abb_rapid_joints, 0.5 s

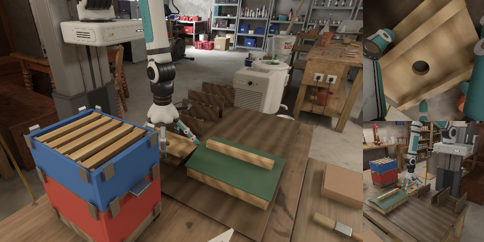R joints 23 56 113 1 11 72, 464 -167 37, 1 0 -100, -11 -99 0, 146, tips 0 -81 147, 113 -36 129, 48 66 147, -48 66 147, -113 -37 129. Torso joints 863. Base. Camera 814 -729 467, -40 79 -47, 89 45 1
MoveAbsJ [22.7,55.6,112.6,1.5,11.4,72.0], vmax, fine, tool0;
g_MoveTo 146.3;
Set_thumb [0.0,-81.0,146.9];
Set_index [112.9,-36.3,129.0];
Set_middle [47.7,65.8,146.6];
Set_ring [-47.7,65.7,146.6];
Set_little [-112.8,-36.8,129.2];
Set_torso [863.0];
Set_base [0.0,0.0,0.0];

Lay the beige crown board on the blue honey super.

g_MoveTo 116.8;
Set_thumb [0.0,-74.2,146.9];
Set_index [113.1,-36.9,128.6];
Set_middle [36.4,50.7,146.6];
Set_ring [-36.4,50.6,146.5];
Set_little [-112.0,-36.3,130.1];
Set_base [-0.1,0.2,0.0];
